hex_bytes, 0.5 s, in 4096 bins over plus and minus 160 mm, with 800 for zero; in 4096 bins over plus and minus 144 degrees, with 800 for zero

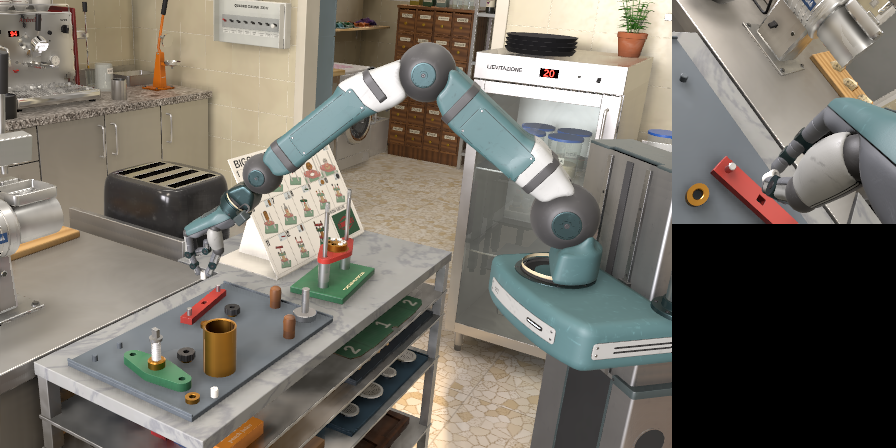R -232 556 1280, 0 100 0, -97 0 24, 0, tips 15 36 124, 16 57 125, 6 44 64. Base. Camera 670, 2 33 94, 100 -6 0

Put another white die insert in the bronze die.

3AE5005AC7FF802875FFF800800800800800800800800800800800800
